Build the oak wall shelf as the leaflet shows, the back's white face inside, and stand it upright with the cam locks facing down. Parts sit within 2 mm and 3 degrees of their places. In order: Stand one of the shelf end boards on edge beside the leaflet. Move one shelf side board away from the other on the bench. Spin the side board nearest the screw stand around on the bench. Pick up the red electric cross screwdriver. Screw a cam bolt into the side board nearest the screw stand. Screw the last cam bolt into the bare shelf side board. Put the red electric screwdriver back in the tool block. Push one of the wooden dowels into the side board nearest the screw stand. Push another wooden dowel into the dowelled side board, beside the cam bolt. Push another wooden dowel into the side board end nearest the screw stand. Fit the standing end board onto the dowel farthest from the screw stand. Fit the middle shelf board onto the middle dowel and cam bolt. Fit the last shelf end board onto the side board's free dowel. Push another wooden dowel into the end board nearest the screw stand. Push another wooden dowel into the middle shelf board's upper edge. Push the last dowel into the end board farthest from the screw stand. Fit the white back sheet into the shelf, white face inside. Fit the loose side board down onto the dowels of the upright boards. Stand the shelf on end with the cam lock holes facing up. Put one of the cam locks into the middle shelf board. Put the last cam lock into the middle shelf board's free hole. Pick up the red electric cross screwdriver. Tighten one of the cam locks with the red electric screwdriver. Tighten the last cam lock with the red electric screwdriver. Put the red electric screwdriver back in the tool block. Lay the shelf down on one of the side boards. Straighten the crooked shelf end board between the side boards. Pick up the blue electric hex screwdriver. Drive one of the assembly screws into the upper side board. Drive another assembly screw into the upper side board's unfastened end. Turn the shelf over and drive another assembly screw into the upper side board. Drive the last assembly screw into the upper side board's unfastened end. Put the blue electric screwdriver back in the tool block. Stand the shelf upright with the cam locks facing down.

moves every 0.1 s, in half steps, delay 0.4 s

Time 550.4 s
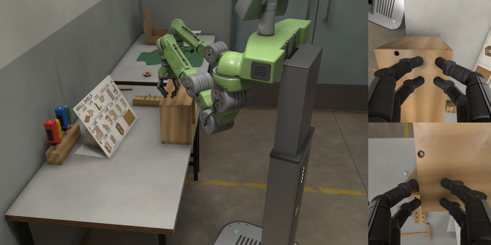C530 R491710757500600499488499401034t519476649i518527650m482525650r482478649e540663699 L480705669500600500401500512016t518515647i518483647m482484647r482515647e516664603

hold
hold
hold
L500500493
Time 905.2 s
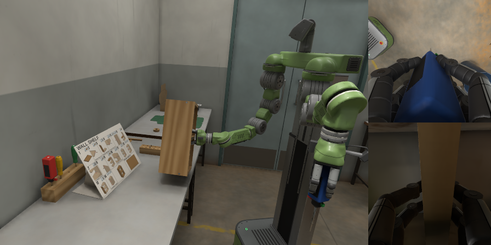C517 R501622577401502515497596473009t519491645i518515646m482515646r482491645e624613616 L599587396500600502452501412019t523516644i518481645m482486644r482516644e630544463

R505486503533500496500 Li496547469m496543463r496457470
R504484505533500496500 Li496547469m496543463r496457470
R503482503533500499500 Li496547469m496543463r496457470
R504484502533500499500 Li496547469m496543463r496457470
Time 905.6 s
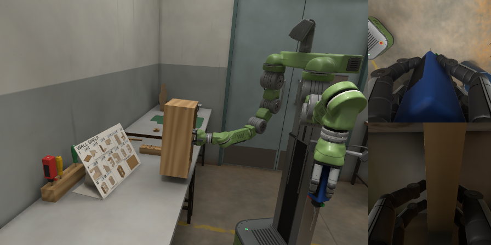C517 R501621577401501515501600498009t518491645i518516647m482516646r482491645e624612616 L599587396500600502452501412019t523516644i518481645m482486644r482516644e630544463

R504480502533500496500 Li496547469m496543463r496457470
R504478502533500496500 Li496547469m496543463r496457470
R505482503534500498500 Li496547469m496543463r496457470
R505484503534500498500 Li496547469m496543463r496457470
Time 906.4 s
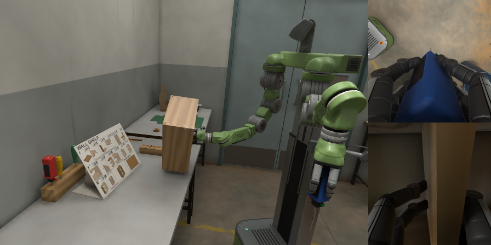C517 R501621577401501516509588547009t518492644i518516647m482517647r482492644e624610616 L599587396500600502452501412019t523516644i518481645m482486644r482516644e630544463

R505508503534500498500 Li496547469m496543463r496457470
R504510502534500498500 Li496547469m496543463r496457470
R504514502534500498500 Li496547469m496543463r496457470
R504520502533500496500 Li496547469m496543463r496457470
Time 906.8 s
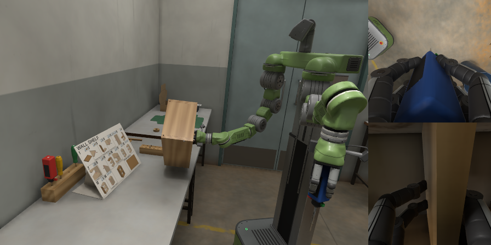C517 R501622577401501515512572568009t518492644i518516647m482517647r482492644e623609615 L599587396500600502452501412019t523516644i518481645m482486644r482516644e630544463

R504524502533500496500 Li496547469m496543463r496457470
R504526502534500498500 Li496547469m496543463r496457470
R505532503536500497500 Li496547469m496543463r496457470
R505536503536500497500 Li496547469m496543463r496457470
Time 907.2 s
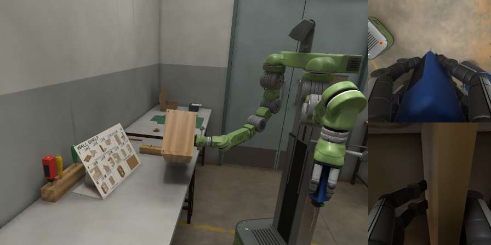C517 R501628577401501515514552584009t518492644i518516647m482517647r482492644e623609615 L599587396500600502452501412019t523516644i518481645m482486644r482516644e630544463

R504540505533500496500 Li496547469m496543463r496457470
R503540503532500498500 Li496546469m496543463r496457470
R504532502527500499500 Li496546469m496543463r496457470
R504520502520500499500 Li496546469m496543463r496457470
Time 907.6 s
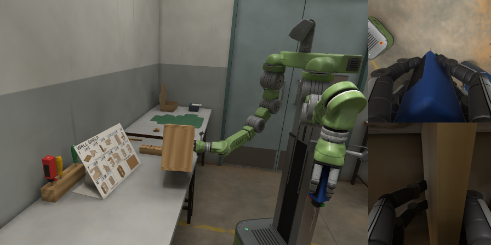C517 R501637577401501516515529595009t518491644i518516647m482516647r482492644e620610613 L599587396500600502452501412019t523516644i518481645m482486644r482516644e630544463

R503502500510498500500 Li496547469m496543463r495457470
Li495546469m496543463r495457470
R504482502500500503500 Li495546469m496543463r495457470
Li495546469m496543463r495457470
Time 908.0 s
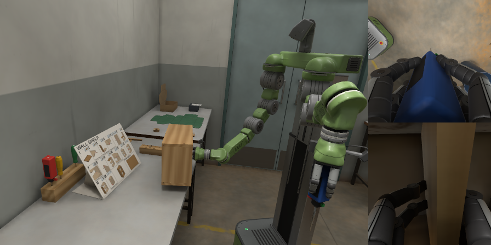C517 R501648577401501516516506599009t518491644i518516647m482516647r482492644e617611610 L599587396500600502452501412019t523516644i518481645m482486644r482516644e630544463

Li495546469m496543463r495457470
Li495546470m496543463r495457471
Li495546470m496543463r495457471
Li495546470m496543463r495457471
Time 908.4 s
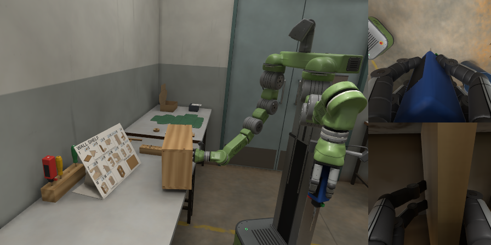C517 R501650577401501515515501599009t518491644i518516647m482516647r482492644e616610609 L599587396500600502452501412019t523516644i518481645m482486644r482516644e630544463

Li495546470m496543463r495457471
Li495546470m496543463r495457471
Li495546470m496543463r495457471
Li495546470m496543463r495457471
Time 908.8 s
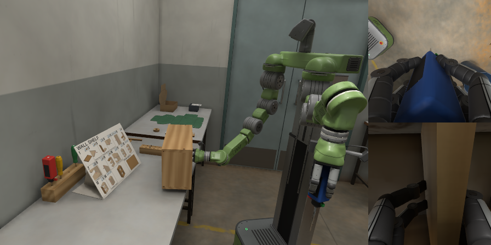C517 R501650577401501516516501599009t518491644i518516647m482516647r482492644e616611609 L599587396500600502452501412019t523516644i518481645m482486644r482516644e630544463

Li495546470m496543463r495457471
Li495546470m496543463r495457471
Li495546470m496543463r495457471
R504488502 Li495546470m496543463r495457471
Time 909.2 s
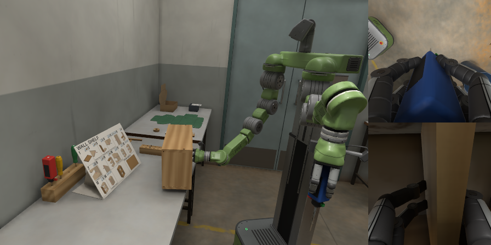C517 R501650577401501516516501599009t518491644i518516647m482516647r482492644e616611609 L599587396500600502452501412019t523516644i518481645m482486644r482516644e630544463

R504492502500504503500 Li495546470m496543463r495457471
R503494500500508503500 Li495546470m496543463r495457471
R504496499500510503500 Li495546470m496543463r495457471
R504498499500510503500 Li495546470m496543463r495457471
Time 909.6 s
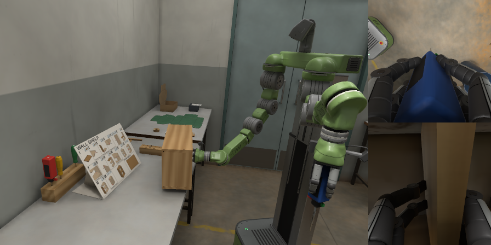C517 R501650577401501516516501599009t518491644i518516647m482516647r482492644e616611609 L599587396500600502452501412019t523516644i518481645m482486644r482516644e630544463

R503498500499510506500 Li495546470m496543463r495457471
R503496500499508506500 Li495546470m496543463r495457471
R503498500500508503500 Li495546470m496543463r495457471
R504498502500508503500 Li495546470m496543463r495457471
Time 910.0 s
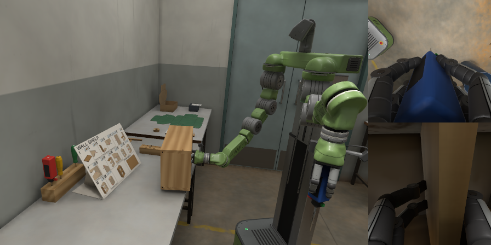C517 R501652577402501521521502598009t518491644i518516647m482516647r482492644e613610606 L599587396500600502452501412019t523516644i518481645m482486644r482516644e630544463

R504498502 Li495546470m496543463r495457471
R504496502 Li495546470m496543463r495457471
R504492502 Li495546470m496543463r495457471
Li495546470m496543463r495457471
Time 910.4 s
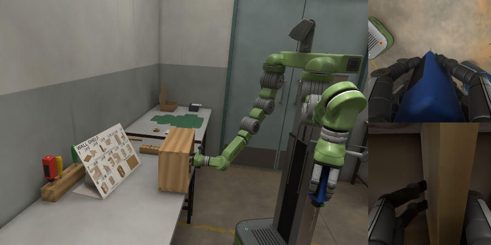C517 R501655576404499527527503596009t518491644i518516647m482516647r482492644e609608601 L599587396500600502452501412019t523516644i518481645m482486644r482516644e630544463

Li495546470m496543463r495457471
Lt497469482i495546470m496543463r495457471
R504496505t500523486i500460476m500461477r500532479 Li495546470m496543463r495457471
R505498506498500501500t500506498i500489497m500489497r500509497 Li495546470m496543463r495457471
